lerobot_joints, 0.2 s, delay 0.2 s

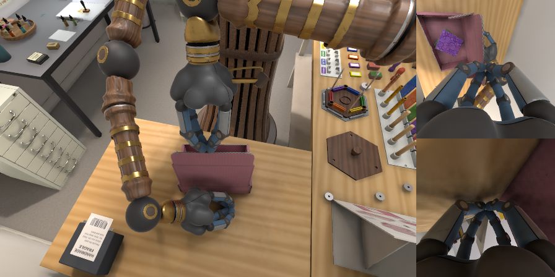R joints 12 54 -76 44 107 -77 -121, 693 89 29, -38 67 -64, -60 36 72, 4, tips 0 -12 178, 13 0 177, 0 12 178, -12 0 178. L joints 27 82 -90 121 57 -101 -32, 632 19 312, 43 10 -90, 47 83 31, 6, tips 0 13 180, 13 0 179, 0 -13 179, -13 0 179. Torso joints 431. Base. Camera 863 107 728, -50 -18 -85, -26 96 -5
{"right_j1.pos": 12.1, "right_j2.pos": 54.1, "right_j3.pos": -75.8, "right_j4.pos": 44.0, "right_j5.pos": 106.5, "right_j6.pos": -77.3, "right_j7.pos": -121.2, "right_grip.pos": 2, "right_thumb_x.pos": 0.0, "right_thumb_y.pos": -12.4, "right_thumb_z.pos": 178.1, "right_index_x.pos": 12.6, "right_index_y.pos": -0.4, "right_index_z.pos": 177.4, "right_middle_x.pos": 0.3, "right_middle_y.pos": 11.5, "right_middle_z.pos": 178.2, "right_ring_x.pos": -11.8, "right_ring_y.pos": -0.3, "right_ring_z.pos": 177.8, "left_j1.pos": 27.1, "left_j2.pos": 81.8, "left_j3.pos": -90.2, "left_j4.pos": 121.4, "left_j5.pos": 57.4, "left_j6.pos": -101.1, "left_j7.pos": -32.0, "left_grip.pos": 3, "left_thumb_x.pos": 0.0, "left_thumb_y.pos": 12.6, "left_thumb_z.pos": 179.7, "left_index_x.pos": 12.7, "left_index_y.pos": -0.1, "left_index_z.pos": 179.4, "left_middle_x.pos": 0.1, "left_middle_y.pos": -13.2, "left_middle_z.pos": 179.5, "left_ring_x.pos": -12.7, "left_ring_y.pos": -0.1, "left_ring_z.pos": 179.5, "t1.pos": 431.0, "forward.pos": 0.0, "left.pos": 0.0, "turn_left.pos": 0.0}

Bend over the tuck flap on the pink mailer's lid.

{"right_j1.pos": 14.4, "right_j2.pos": 53.1, "right_j3.pos": -76.6, "right_j4.pos": 48.0, "right_j5.pos": 105.3, "right_j6.pos": -76.8, "right_j7.pos": -119.2, "right_grip.pos": 0, "right_thumb_x.pos": 0.0, "right_thumb_y.pos": -10.2, "right_thumb_z.pos": 177.0, "right_index_x.pos": 10.6, "right_index_y.pos": 0.5, "right_index_z.pos": 176.2, "right_middle_x.pos": 0.2, "right_middle_y.pos": 8.2, "right_middle_z.pos": 176.6, "right_ring_x.pos": -9.3, "right_ring_y.pos": -0.3, "right_ring_z.pos": 176.4, "left_j1.pos": 27.4, "left_j2.pos": 80.9, "left_j3.pos": -91.3, "left_j4.pos": 121.4, "left_j5.pos": 55.9, "left_j6.pos": -100.4, "left_j7.pos": -31.5, "left_grip.pos": 2, "left_thumb_x.pos": 0.0, "left_thumb_y.pos": 11.5, "left_thumb_z.pos": 179.2, "left_index_x.pos": 11.5, "left_index_y.pos": -0.1, "left_index_z.pos": 178.9, "left_middle_x.pos": 0.1, "left_middle_y.pos": -11.9, "left_middle_z.pos": 178.9, "left_ring_x.pos": -11.5, "left_ring_y.pos": -0.1, "left_ring_z.pos": 179.0, "t1.pos": 431.0, "forward.pos": 0.0, "left.pos": 0.0, "turn_left.pos": 0.0}
